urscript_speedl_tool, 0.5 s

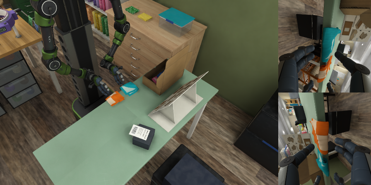R -219 1196 1004, 69 40 -60, -28 92 29, 51, tips 0 -34 146, 12 33 146, -12 34 147. L -110 1193 1108, 57 40 -72, 28 -92 -28, 50, tips 0 34 146, 12 -33 147, -12 -33 147. Base. Camera 1204, 2 77 64, 100 -2 0

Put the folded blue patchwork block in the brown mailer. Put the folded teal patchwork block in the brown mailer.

speedl(in_tool([0.000, 0.002, 0.006, 0.05, 0.00, -0.01]), a=5) # right
rq_move(151) # right
set_thumb([0.000, 0.000, 0.000]) # right
set_index([0.000, 0.000, 0.000]) # right
set_middle([0.000, 0.000, 0.000]) # right
speedl(in_tool([0.001, -0.004, 0.006, -0.04, 0.00, 0.01]), a=5) # left
rq_move(152) # left
set_thumb([0.000, 0.000, 0.000]) # left
set_index([0.000, 0.000, 0.000]) # left
set_middle([0.000, 0.000, 0.000]) # left
set_base([0.000, 0.000, 0.000])
